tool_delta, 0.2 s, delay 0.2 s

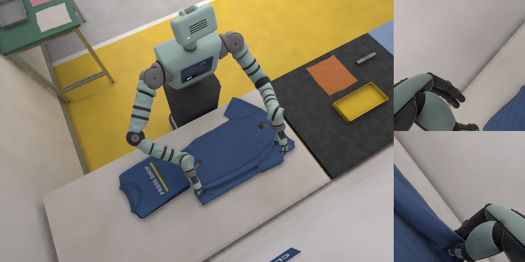R -16 1196 100, 11 86 -50, 41 -50 -77, 0, tips 10 31 105, 18 39 104, 3 39 105. L 414 1086 323, 11 97 -23, -40 26 88, 37, tips 13 -15 104, 18 -64 105, 3 -64 105. Base. Camera 2051, -2 93 36, 100 3 0

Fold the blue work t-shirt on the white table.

R500499500499500500500t507533483i496480488m502489494 L520483496494500501501t500500500i500500500m500499500 B500500500
